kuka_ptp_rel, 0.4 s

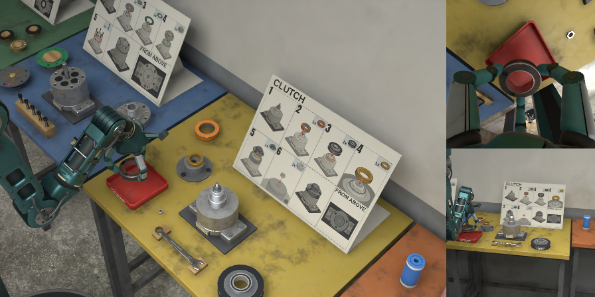R joints -32 4 126 16 -92 161, 358 205 892, 0 -1 -100, -55 -84 1, 69, tips 0 -42 152, 35 20 152, -39 22 152. Torso joints 690. Camera 443 -976 2177, 10 69 -72, 99 -14 0

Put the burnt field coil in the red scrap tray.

PTP_REL {A1 0.05, A2 -0.53, A3 -0.81, A4 0.02, A5 1.27, A6 -0.41}
GRIP(53.9)
SET_index({index_x -0.9, index_y 0.5, index_z -0.4})
